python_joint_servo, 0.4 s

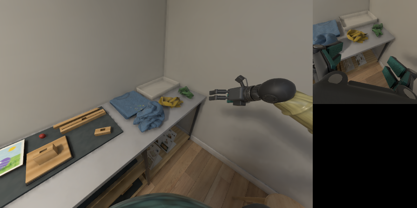R joints 136 102 71 139 77 68 49, 556 -446 1090, 79 13 -60, -3 -97 -24, 112. Torso joints 546. Base. Camera 136 -16 1409, 79 -14 -60, -17 -98 0
arm.servo_j([2.367, 1.787, 1.241, 2.432, 1.342, 1.184, 0.862])
arm.gripper.move(0.112)
torso.move(0.546)
base.move(0.000, 0.000, 0.000)

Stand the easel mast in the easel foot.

arm.servo_j([2.366, 1.779, 1.238, 2.430, 1.337, 1.182, 0.869])
base.move(0.000, 0.000, 0.155)
